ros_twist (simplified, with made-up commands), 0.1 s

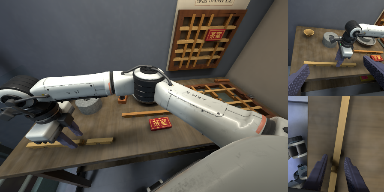R 425 143 844, 0 0 -100, 93 -38 0, 39. L 273 334 1132, 64 -54 -55, -39 -84 37, 128. Base. Head -26 42. Camera 145 -36 1247, 67 -32 -67, -43 -90 0

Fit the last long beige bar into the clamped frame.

right_twist: {linear: {x: 0.005, y: -0.002, z: -0.080}, angular: {x: 0.00, y: 0.00, z: 0.00}}
right_gripper: {position: 0.039}
left_twist: {linear: {x: 0.000, y: 0.000, z: 0.000}, angular: {x: 0.00, y: 0.00, z: 0.00}}
left_gripper: {position: 0.128}
cmd_vel: {linear: {x: 0.000, y: 0.000}, angular: {z: 0.00}}
head: {pan: 0.00, tilt: 0.00}
